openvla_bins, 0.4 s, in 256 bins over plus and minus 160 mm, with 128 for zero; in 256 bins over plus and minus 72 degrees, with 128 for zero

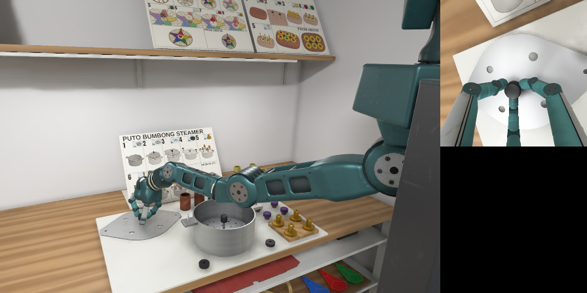R -271 245 1035, -30 84 45, 88 42 -20, 25, tips 0 -21 152, 17 10 152, -19 11 152. Base. Camera 573, 2 -96 -28

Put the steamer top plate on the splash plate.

136 111 121 128 128 128 18 128 128 128 127 127 127 129 127 127 128 128 128
